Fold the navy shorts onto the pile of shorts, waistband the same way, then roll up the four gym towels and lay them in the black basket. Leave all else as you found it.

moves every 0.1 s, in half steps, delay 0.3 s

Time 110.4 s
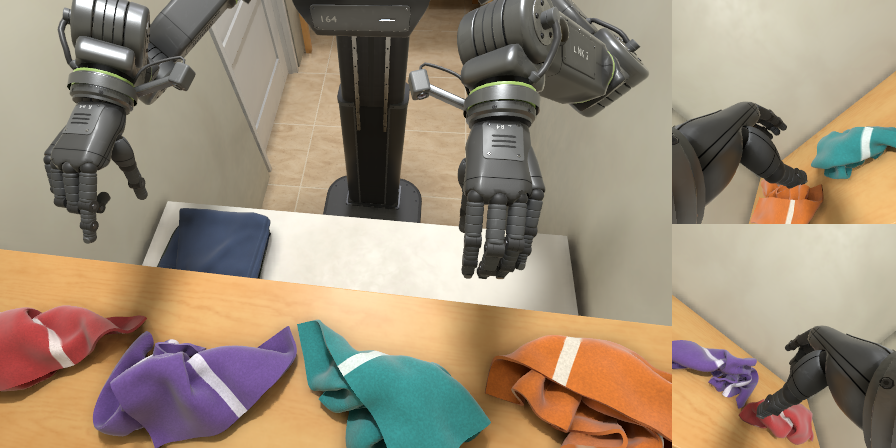C562 R428589304493587451487450414059t512492604i514588604m505538575r491538577l482540583e402612393 L524588290492587450513550586062t512498604i517423606m504423605r490423602l477422591e585605363

Rl500501497
Rm500501498l501500498 B507502500
B518505501
B530509501
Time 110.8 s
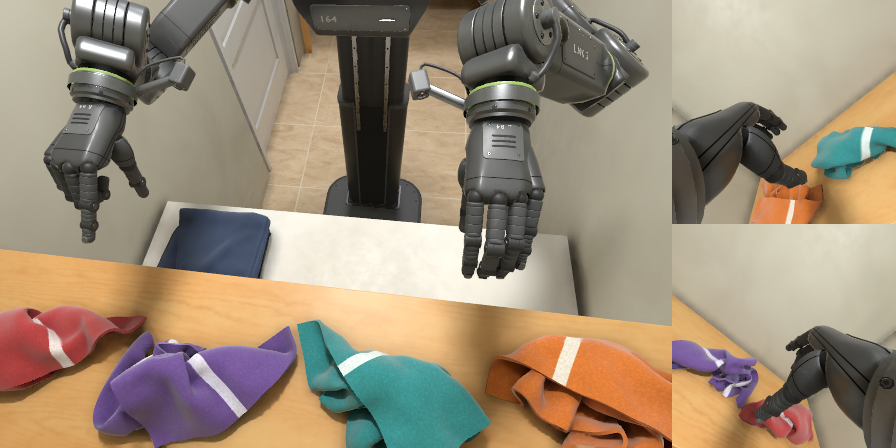C562 R428589304493587451487450414060t512490603i513588604m505536564r492534556l482533552e402612393 L525588289492587450513550586062t512498604i517423606m504423605r490423602l477422591e585605363

B537511501
B541512501
B539511502
B532509501
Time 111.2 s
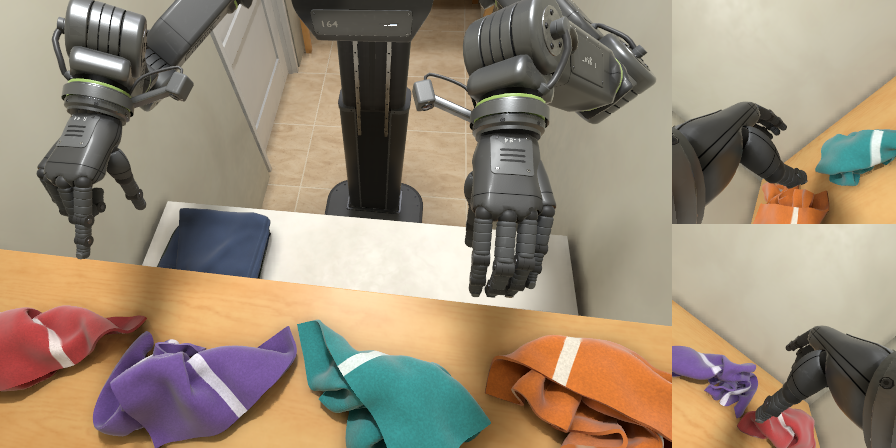C562 R429588297493587451487450414060t512490603i513587604m505537562r492534556l482533551e403612386 L525588282493586450513550585062t512498604i517423606m504423605r490423602l477422591e586605357

B521506501
B509503500
hold
hold
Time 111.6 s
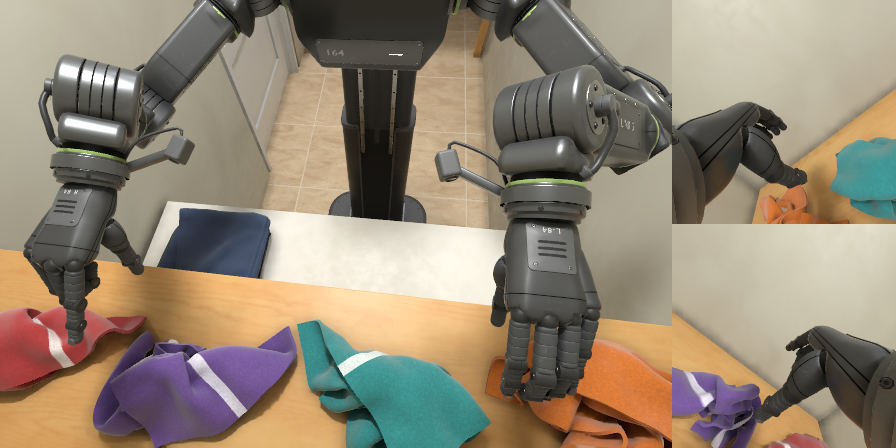C562 R432590277493587452487451414060t512490603i513587604m505537562r492534556l482533551e405612370 L529589264492587451513550586062t512498604i517423606m504423605r490423602l477422591e589605341

hold
hold
hold
hold
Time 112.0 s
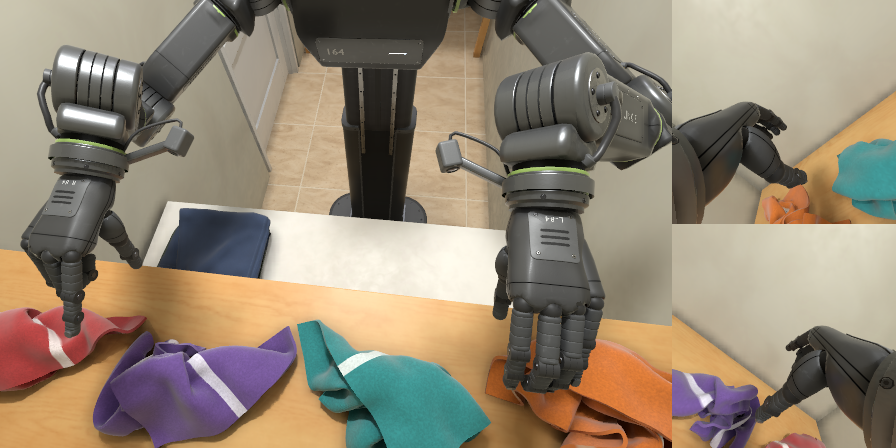C562 R432588280493587451487450414060t512490603i513587604m505537562r492534556l482533551e405612367 L529587266493586450513551585062t512498604i517423606m504423605r490423602l477422591e589605339

hold
hold
hold
hold
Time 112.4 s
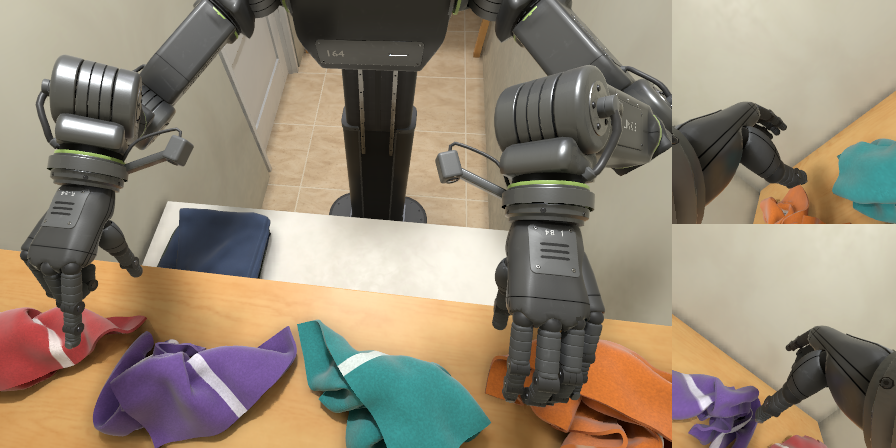C562 R432589278493587451487451414060t512490603i513587604m505537562r492534556l482533551e406612367 L529589264493587451513550586062t512498604i517423606m504423605r490423602l477422591e589605339

hold
hold
R504500502i499499500
R519500505503498500500t500506501i499494501e499484496
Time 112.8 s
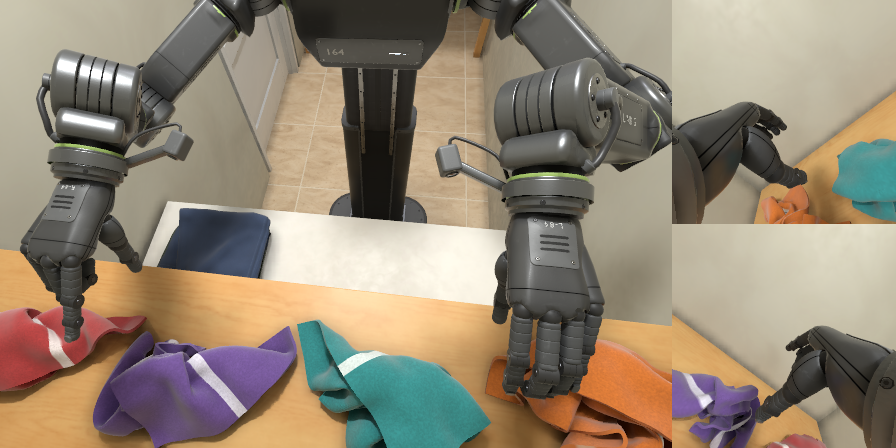C562 R432589279493587451487450414060t512490603i513587604m505537562r492534556l482533551e405612367 L529588265493586450513550586062t512498604i517423606m504423605r490423602l477422591e589605339

R538504507506496501500t500511501i500489501e496472495
R562508506510492500500t500512501i500490500e498458491
R582518503514488499500t500512500e505454486
R592524503517486500500t500507500i500497499e516452478
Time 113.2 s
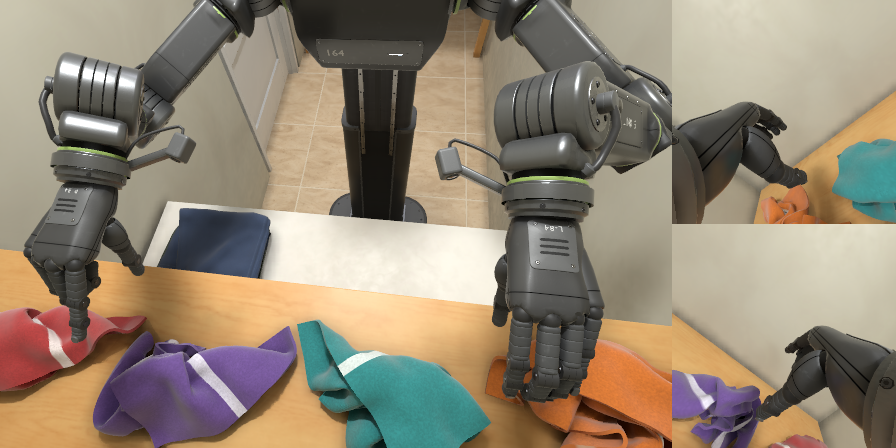C562 R434589278493587452488451414054t513493604i512582606m505537562r492534556l482533551e405611367 L529588264493587450513550586062t512498604i517423606m504423605r490423602l477422591e589605339

R597532502517484500500t501512500i501491500m500500499r500500499l500500499e522458476
R595538503519484498500t500502500i500499500m500499500r500501500e523462477
R594544504519484498500t500505500i500494500r500501500e523466480
R588552506520482500500t500498500i500501500r500500501e524462479
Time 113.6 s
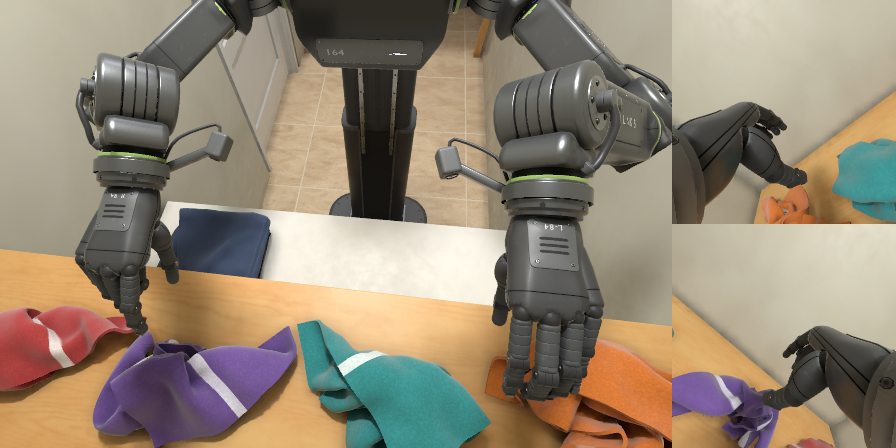C562 R446592279496591458493458410036t513506604i513573605m505537562r492534556l482533551e406604365 L529588265493587450513550586062t512498604i517423606m504423605r490423602l477422591e589605339

R582560506522482499500t500499500e522468483
R574568504523482500500i500502500m500501500e522468483
R566574505524482499500e522472483
R556582505526486501500r500500499e524472485 Le496500498
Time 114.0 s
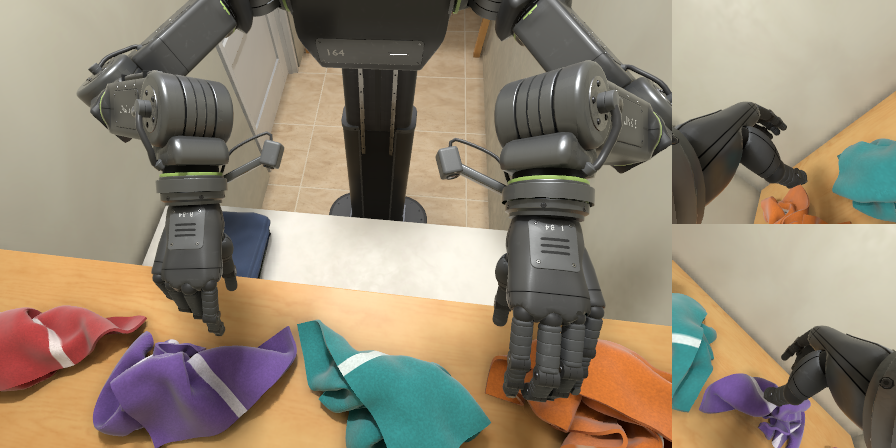C562 R461600279499595467501467405029t513510605i513568606m505536562r492534556l482533550e409598362 L529588265493587450513550586062t512498604i517423606m504423605r490423602l477422591e589605339

R545586503526492501500e526478485
R532586503523496500500e525492486
R525578503518500501500
R515564504514500502500
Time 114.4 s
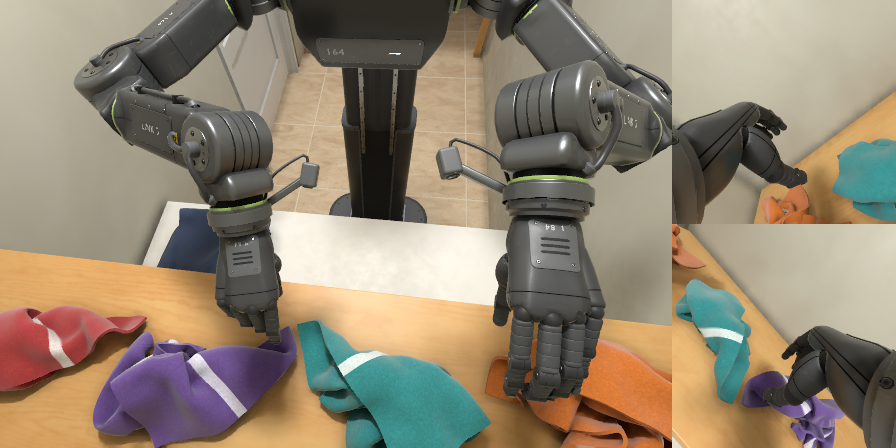C562 R472612279501598481510481402032t513509605i513569606m505537562r492534556l482533550e413593359 L529588264493587450513550586062t512498604i517423606m504423605r490423602l477422591e589605339

R510548503511500502500
R504530505
hold
hold
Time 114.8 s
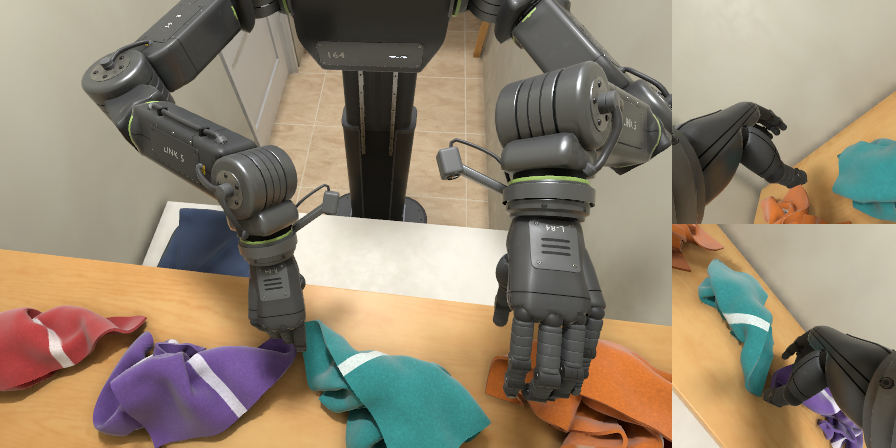C562 R476625279501600491511491401032t513509605i513569606m505537562r492534555l482533550e416593357 L529588264493587451513550586062t512498604i517423606m504423605r490423602l477422591e589606338

hold
hold
hold
hold
hold
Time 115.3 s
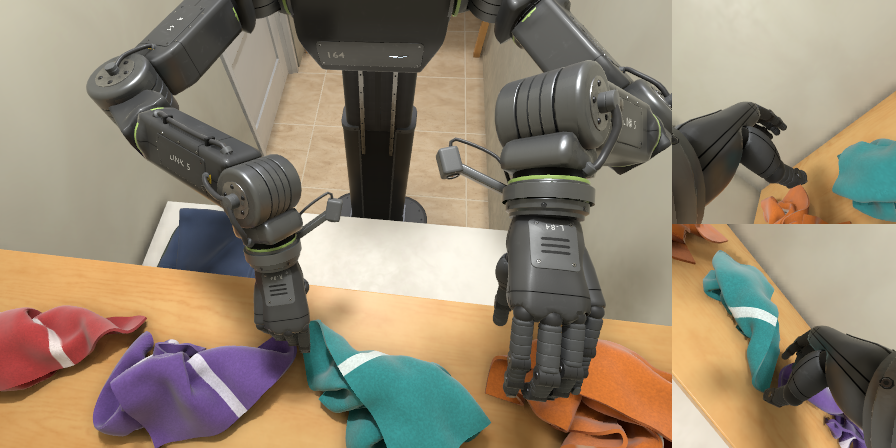C562 R477628280501600493511493401032t513509605i513569606m505537562r492534555l482533550e417595357 L529588264493587450513550586062t512498604i517423606m504423605r490423602l477422591e589605338

R498496504
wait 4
R500512503
R500522503
R501534502
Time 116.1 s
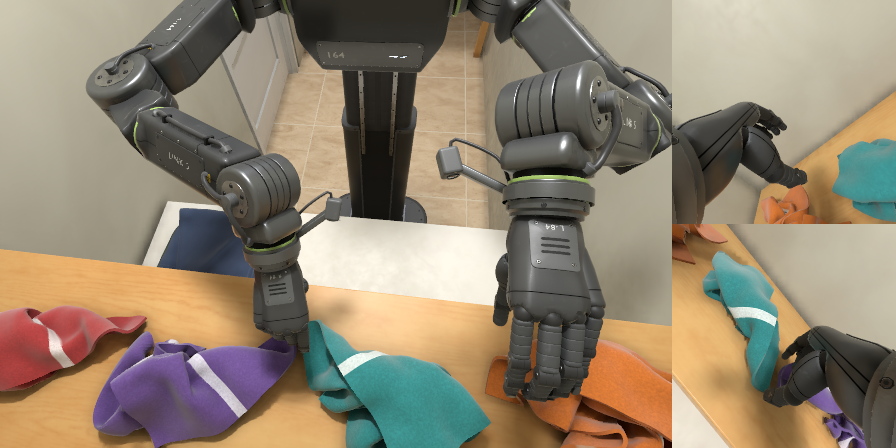C562 R476628280501600493511493401032t513509605i513569606m505537562r492534555l482533550e417594357 L529588265493587450513550586062t512498604i517423606m504423605r490423602l477422591e589605338

R501536502
R502538503
R502534503
R501524504
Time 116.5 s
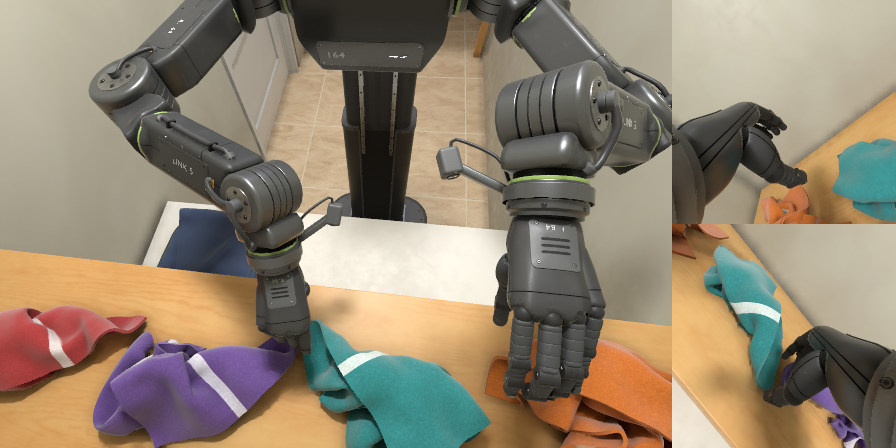C562 R477631280501600493511493401032t513509605i513569606m505537562r492534555l482533550e417596357 L529588264493587450513550586062t512498604i517423606m504423605r490423602l477422591e589605338

hold
hold
R500500503
hold
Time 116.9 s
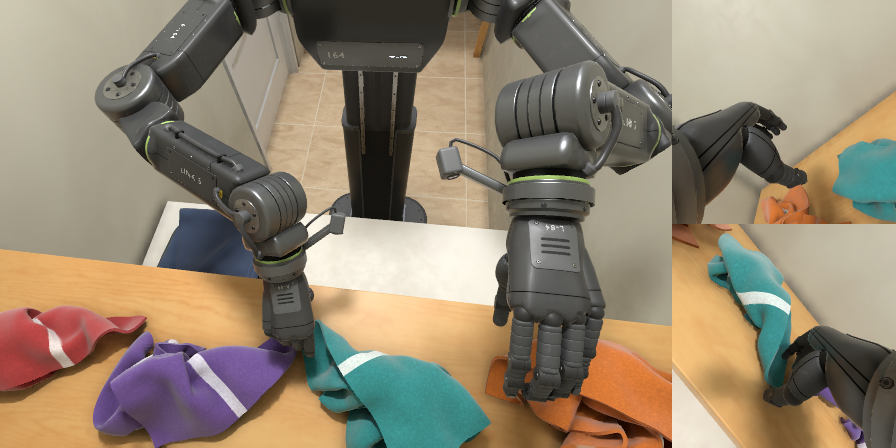C562 R477636280501600493511493401032t513509605i513569606m505537562r492534555l482533550e417599357 L529588264493587450513550586062t512498604i517423606m504423605r490423602l477422591e589605338

hold
Rt500505500i500496500
R500500503
Rt500505500i500496500
Rt500504500i500495500
Rt500504500i500494500
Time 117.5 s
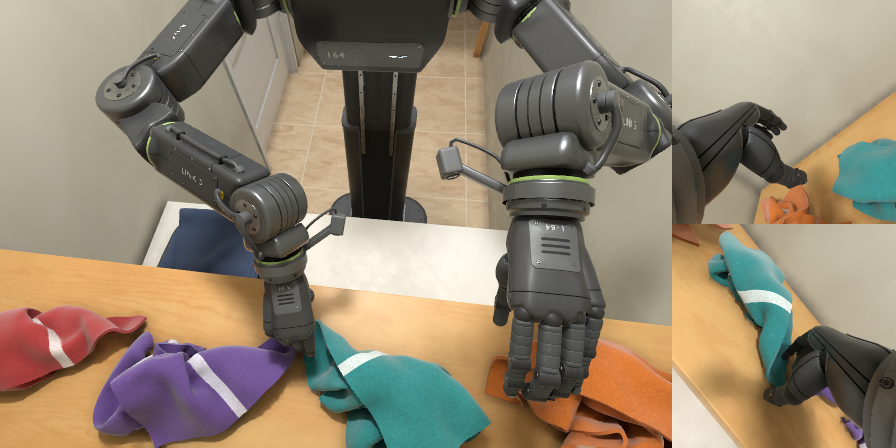C562 R477637280501600493511493401029t513511605i513568606m505537562r492534555l482533550e417599357 L529588264493587450513550586062t512498604i517423606m504423605r490423602l477422591e589605338

Rt500504500i500494500
Rt500504500i500494500
Rt500504500i500494500
R500496503t500505500i500494500
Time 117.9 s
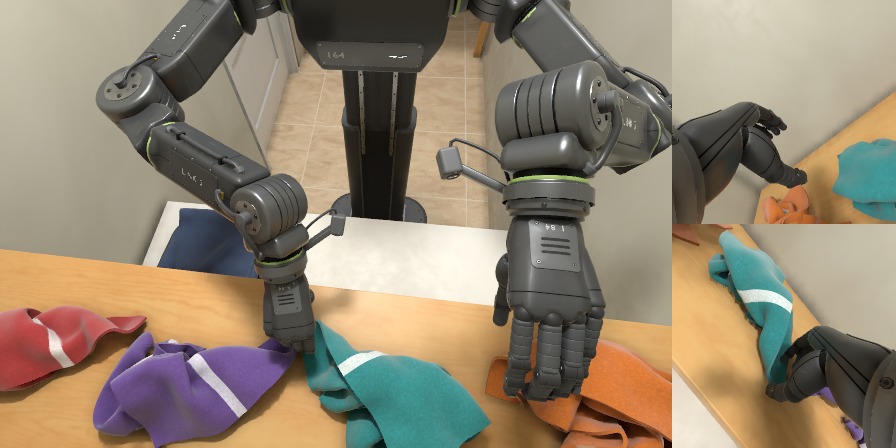C562 R477637280501600493511493401021t513516605i513562606m505537562r492534555l482533550e417600357 L529588264493587450513550586062t512498604i517423606m504423605r490423602l477422591e589605338

Rt500505500i500494500
Rt499505500i500493500
Rt499505500i500493500
Rt500505500i501493500
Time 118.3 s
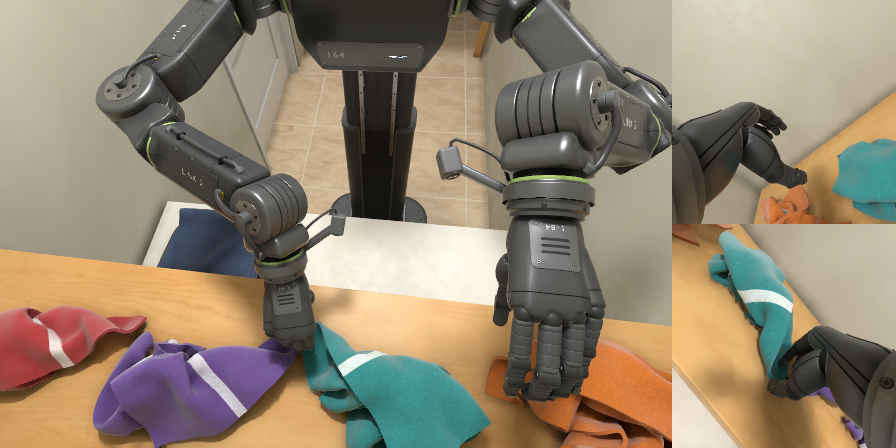C562 R477637280501600493511493401012t513521605i513555606m505537562r492534555l482533550e417600357 L529588264493587450513550586062t512498604i517423606m504423605r490423602l477422591e589605338

Rt500506500i501493499
Rt500506500i501493499
Rt500506499i501494498
Rt500506500i501495499
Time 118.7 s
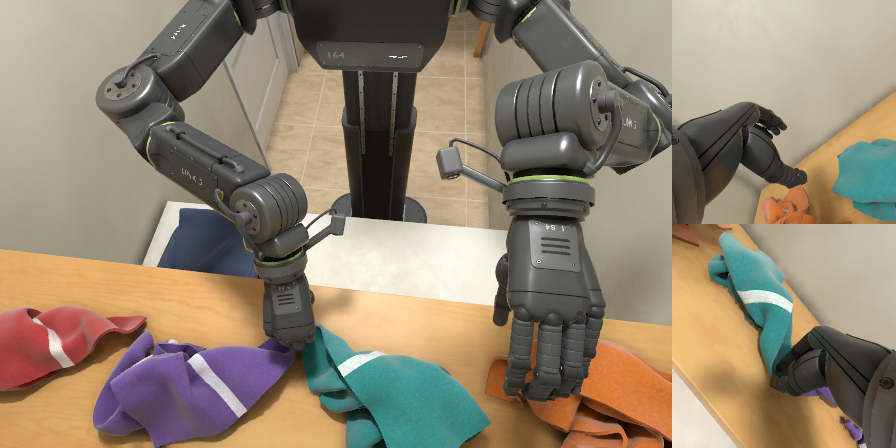C562 R477637280501600493511493401002t513527605i514547606m505537562r492534555l482533550e417599357 L529588264493587450513550586062t512498604i517423606m504423605r490423602l477422591e589605338

Rt500506500
Rt500507500
Rt500509499
Rt501512496i501492497
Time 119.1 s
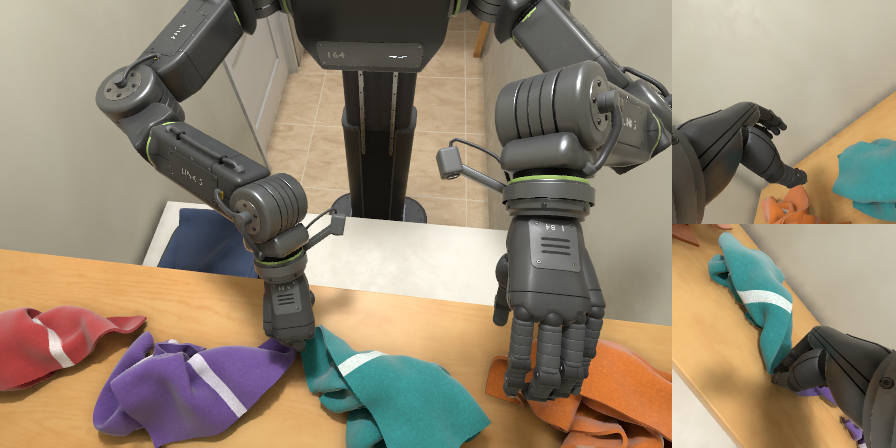C562 R477637280501600493511493401000t512531605i515541605m505537562r492534555l482533550e417599357 L529588264493587450513550586062t512498604i517423606m504423605r490423602l477422591e589605338

Rt504528486i505475486m500500498r500500498l500501499
Rt507541474i509463472m500500497l500500498
Rt508543471i510460468r500500497l501500498
Rt512538474i509466471m500500497l501500498
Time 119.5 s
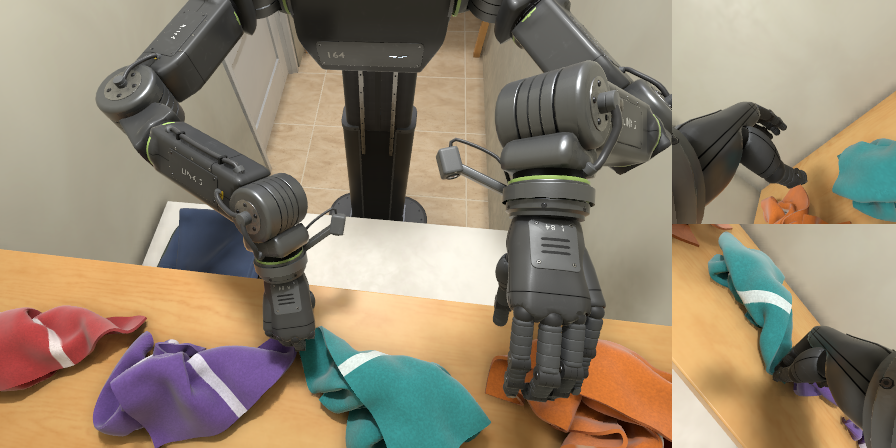C562 R477637280501600493511493401000t511536605i514543605m505537562r492534555l482533550e417599357 L529588264493587450513550586062t512498604i517423606m504423605r490423602l477422591e589605338

Rt510527481i503488489m500500498r500500498l501500498
R500496503t509523484i502491492m500500499
R500488503t506503499i498508505m500498501r500500501l500500501
R500484503t503474507i495533512r500500503l500500503
Rt502461506i495548511m500496504
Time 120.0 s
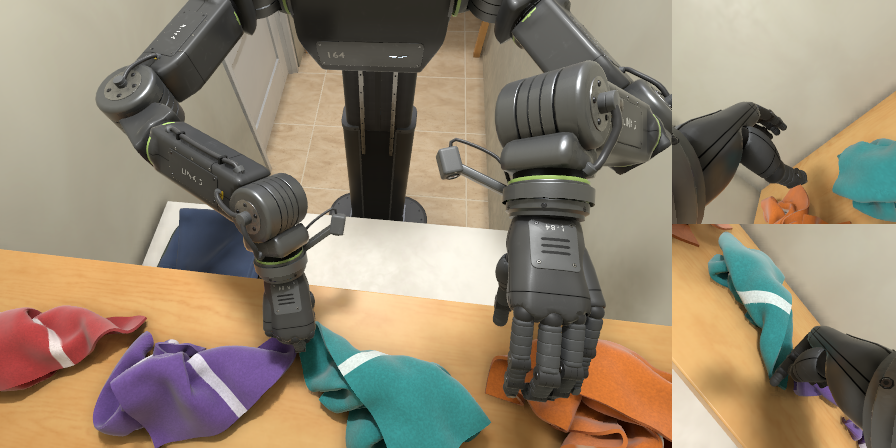C562 R477637280501600493511493401000t508552598i518521594m505542559r492534552l483533546e417599357 L529588264493587450513550586062t512498604i517423606m504423605r490423602l477422591e589605338

Rt504459505m500497503l500500502
Rt505470503i498531503m500497502r500500501
Rt503486500m500498500r500500501l500500501
Ri499504500
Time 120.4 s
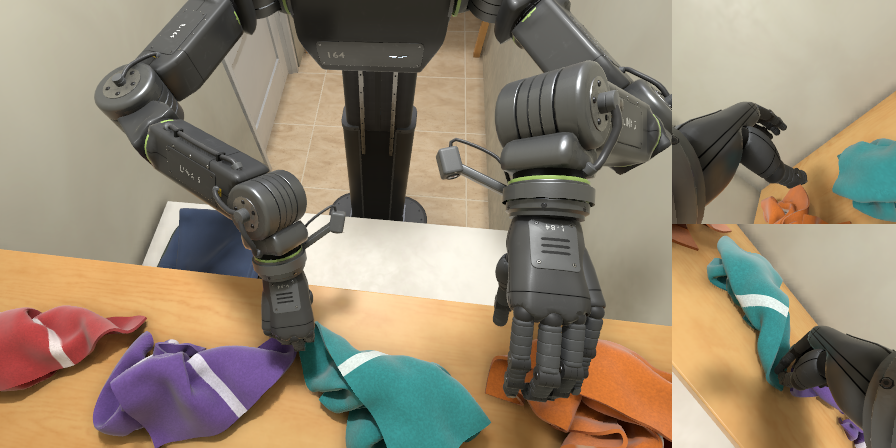C562 R477635280501600493511493401005t509528604i514553605m505539562r492534554l482533549e417599357 L529588264493587450513550586062t512498604i517423606m504423605r490423602l477422591e589605338

R498502504
R498508504
R498514504t500499500
R500518503
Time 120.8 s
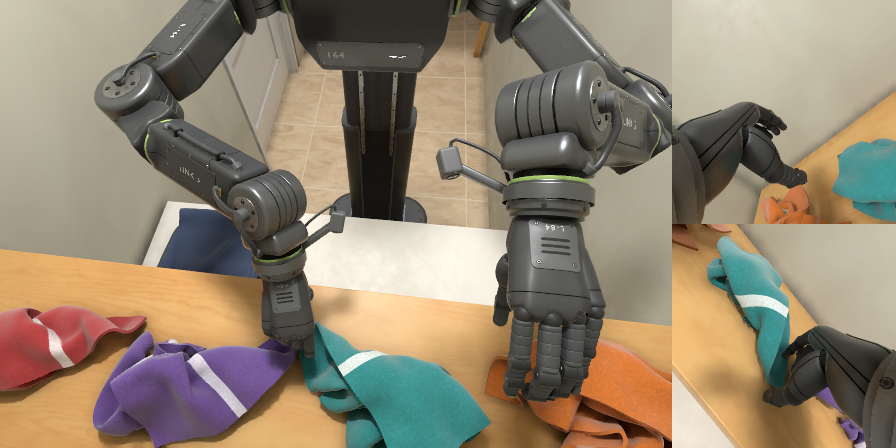C562 R477635280501600493511493401034t513508605i513571606m505536562r492534555l482533550e417599357 L529588264493587450513550586062t512498604i517423606m504423605r490423602l477422591e589605338

R500516503
R500510503
hold
hold
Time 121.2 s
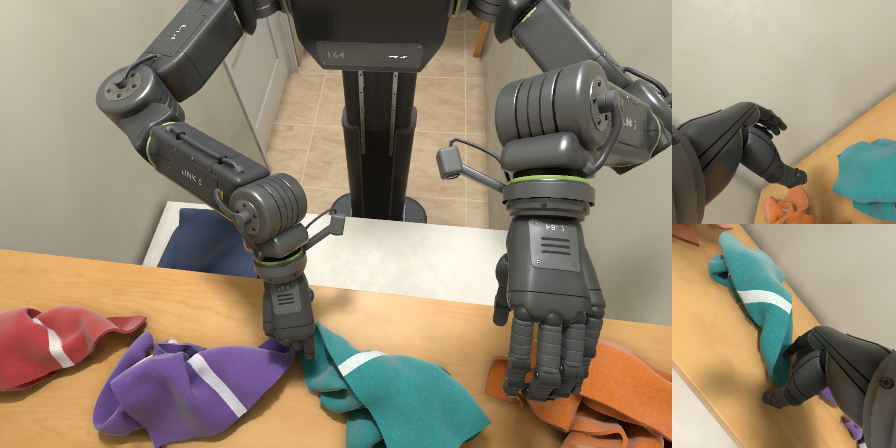C562 R477637280501600493511493401035t513507605i512572606m505536562r492534555l482533550e417600357 L529588265493587450513550586062t512498604i517423606m504423605r490423602l477422591e589605338

hold
R500504503506500501500t500501500i501501500
R500506500511500502500t500504500i501497500
R500504500511500502500i500497500
Rt500504500
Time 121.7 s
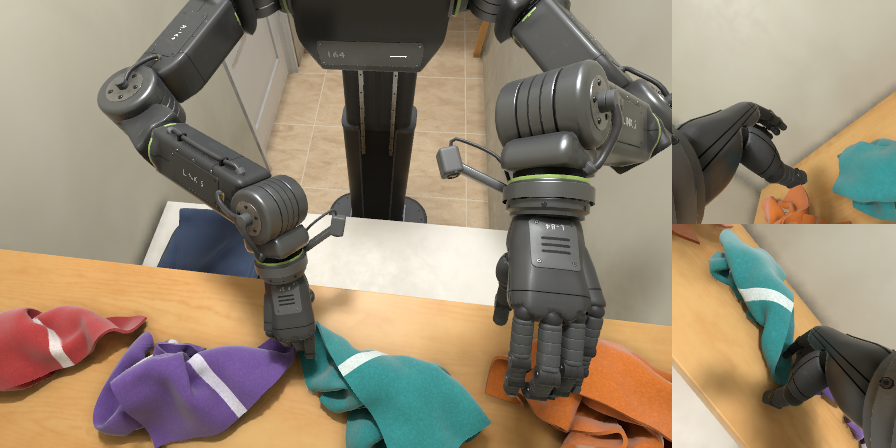C562 R477638280501600494511493401035t513507605i512572606m505536562r492534555l482533550e417600357 L529588265493587450513550586062t512498604i517423606m504423605r490423602l477422591e589605338

Rt500504500i500496500
Rt500504500
Rt500504500i501496500
Rt500503500i501495500
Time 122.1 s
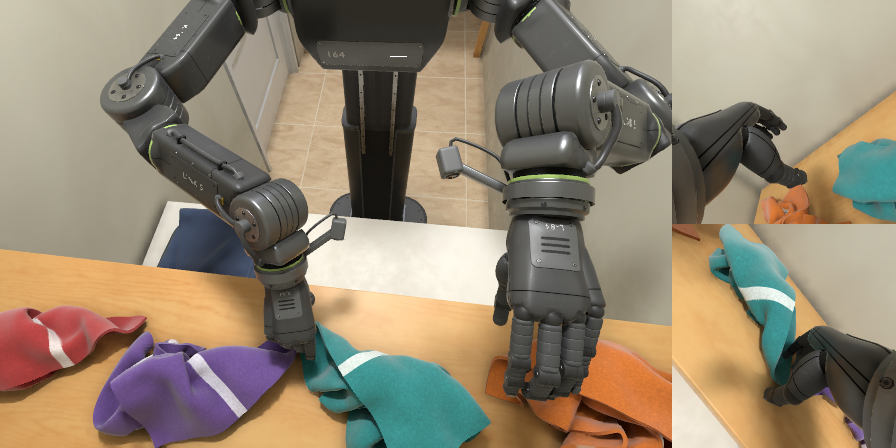C562 R477638279500600498511498401031t513510605i512571605m505536562r492534555l482533550e419600356 L529588265493587450513550586062t512498604i517423606m504423605r490423602l477422591e589606338

Rt500504500
Rt500504500
Ri500495500
Rt499504500
Rt499504500
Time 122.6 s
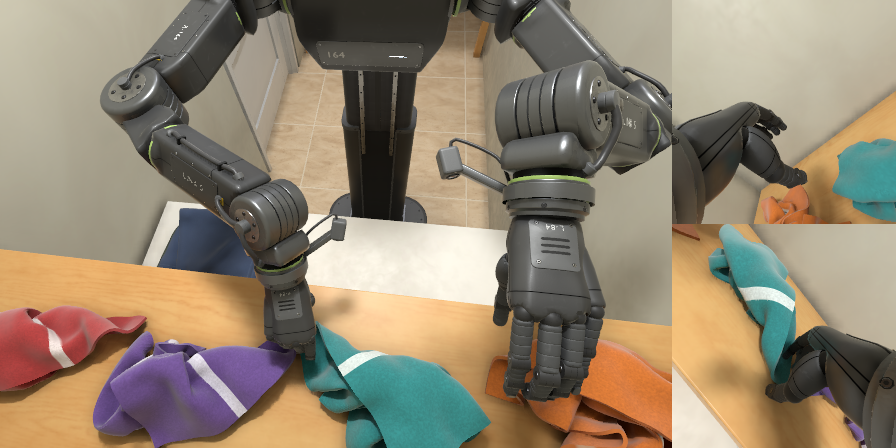C562 R477638279500600498511498401025t513515605i512570605m505536562r492534555l482533550e419600356 L529588265493587450513550586062t512498604i517423606m504423605r490423602l477422591e589606338

Rt500504500i501495500
R498502504t500504500
Rt500504500i501495500
Rt500504500i500495500
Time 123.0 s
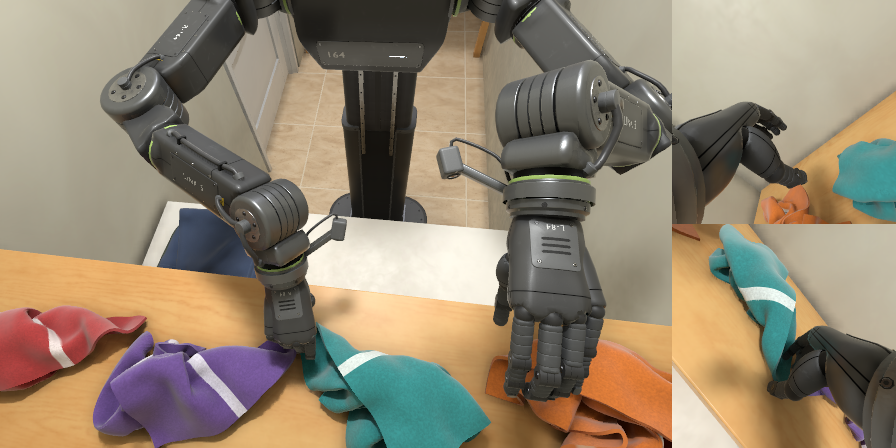C562 R477638279500600498511498401020t512520605i512569605m505536562r492534555l482533550e419600356 L529588265493587450513550586062t512498604i517423606m504423605r490423602l477422591e589605338

Rt500504500i500495500
Rt500504500i500495500
Rt500504500i501495500
R499502506t500505500i501495500
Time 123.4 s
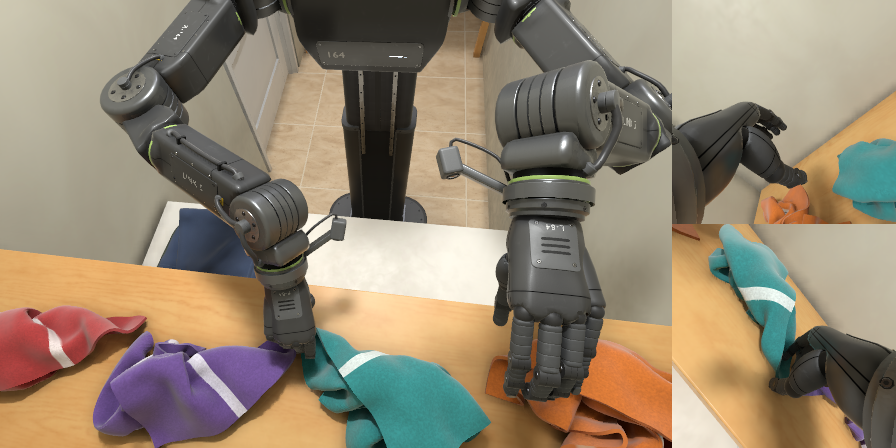C562 R477638279500600498511498401015t513524605i512567605m505536562r492534555l482533550e419600356 L529588265493587450513550586062t512498604i517423606m504423605r490423602l477422591e589605338

Rt500505500i501495500
Rt500505500i500495500
Rt500505500i500495500
Rt500505500i500495500
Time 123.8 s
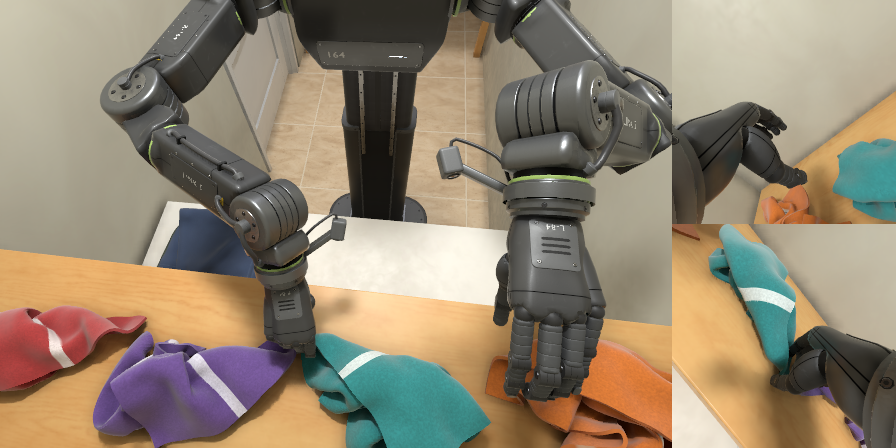C562 R477638279500600498511498401009t513529605i512565605m505536562r492534555l482533550e419600356 L529588265493587450513550586062t512498604i517423606m504423605r490423602l477422591e589605338

Rt500506500i500494500
Rt500507499
Ri501493500
hold
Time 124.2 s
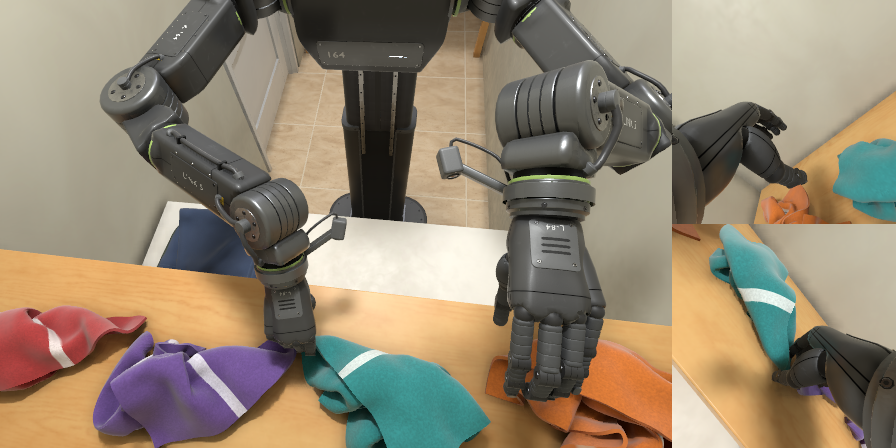C562 R477638280500600498511498401003t513534605i512563606m505536562r492534555l482533550e419600356 L529588265493587450513550586062t512498604i517423606m504423605r490423602l477422591e589605338

Ri501492499
Ri501492499
hold
Ri500494500
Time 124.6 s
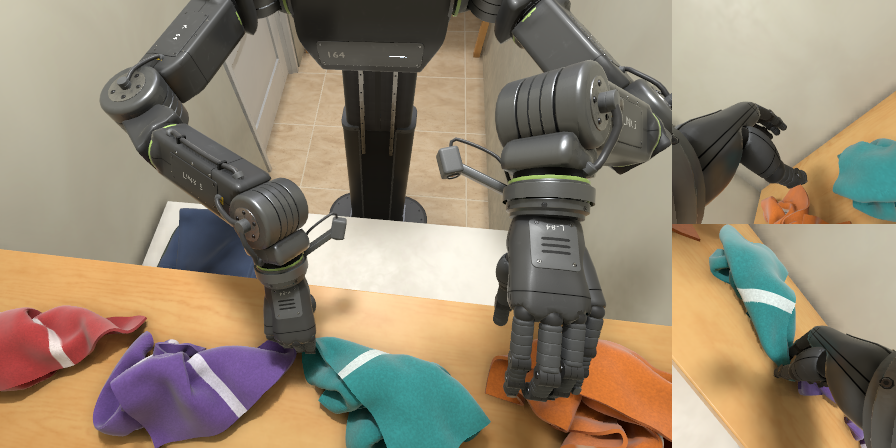C562 R477638280500600498511498401000t513539605i513560606m505536562r492534555l482533550e419599356 L529588265493587450513550586062t512498604i517423606m504423605r490423602l477422591e589605338

Rt500503499i500498499
Rt502518492i503482494m500500499r500500499l500500499
R498502504t505533481i506468484m500500497r500500497l500500498
Rt507540472i508460476
R500500503m500500497l501500498
R500500503r500500498l501501498
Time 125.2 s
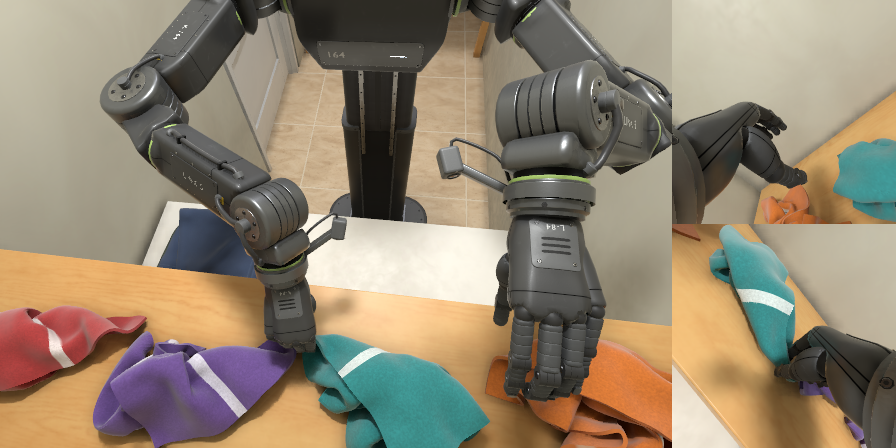C562 R477638280500600498511498401000t513541604i513556605m505537562r492534555l482533550e419599356 L529588265493587450513550586062t512498604i517423606m504423605r490423602l477422591e589605338

Rm500500497r500500498
R500498503r500500498l500500498
Rr500500498l500500498
Rm500500497r500500498
